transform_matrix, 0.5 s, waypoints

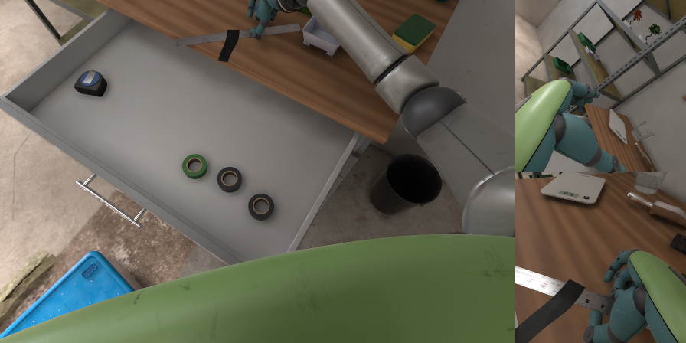R 717 -140 916, 4 47 -88, 100 -8 0, 27, tips 16 18 106, 16 76 108, 6 44 75, -10 40 66, -21 39 60. L 506 377 1144, 59 -80 -4, -80 -59 -1, 96, tips 15 12 123, 21 -106 124, 4 -106 125, -13 -107 122, -28 -104 102. Camera 107 -14 1427, 39 -9 -92, -23 -97 0
right matrix: 0.071 0.997 0.043 0.717 0.878 -0.083 0.471 -0.140 0.473 0.004 -0.881 0.916; gripper: 0.027; thumb: 0.016 0.018 0.106; index: 0.016 0.076 0.108; middle: 0.006 0.044 0.075; ring: -0.010 0.040 0.066; little: -0.021 0.039 0.060
left matrix: 0.017 -0.804 0.594 0.506 -0.035 -0.595 -0.803 0.377 0.999 -0.007 -0.039 1.144; gripper: 0.096; thumb: 0.015 0.012 0.123; index: 0.021 -0.106 0.124; middle: 0.004 -0.106 0.125; ring: -0.013 -0.107 0.122; little: -0.028 -0.104 0.102

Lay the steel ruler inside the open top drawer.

right matrix: 0.060 0.998 0.027 0.717 0.878 -0.066 0.473 -0.140 0.474 -0.005 -0.880 0.885; gripper: 0.028; thumb: 0.016 0.019 0.106; index: 0.016 0.075 0.107; little: -0.021 0.039 0.059
left matrix: 0.018 -0.804 0.594 0.506 -0.036 -0.595 -0.803 0.377 0.999 -0.007 -0.039 1.144
